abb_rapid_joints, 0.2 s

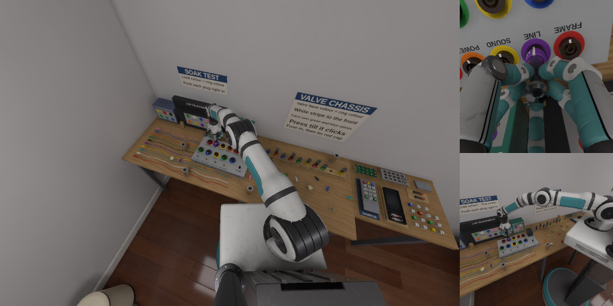R joints -23 81 41 0 59 21, 727 278 139, 0 0 -100, 100 4 0, 21, tips 0 -18 146, 17 -6 146, 11 15 146, -11 15 146, -18 -6 146. Torso joints 883. Base. Camera 14 188 1016, 55 -1 -84, -2 -100 0
MoveAbsJ [-22.6,80.7,40.7,0.0,58.5,20.5], vmax, fine, tool0;
g_MoveTo 21.3;
Set_thumb [0.0,-18.4,145.8];
Set_index [17.4,-5.7,145.8];
Set_middle [11.2,15.4,145.7];
Set_ring [-10.9,15.1,145.6];
Set_little [-17.6,-5.7,146.0];
Set_torso [883.3];
Set_base [0.0,0.0,0.0];

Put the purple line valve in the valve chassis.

MoveAbsJ [-22.5,83.1,38.2,0.0,58.7,20.5], vmax, fine, tool0;
g_MoveTo 6.4;
Set_thumb [0.0,-4.5,138.0];
Set_index [-1.9,0.9,133.7];
Set_middle [-0.6,-0.7,134.7];
Set_ring [0.4,-0.9,133.8];
Set_little [2.3,-1.4,134.1];
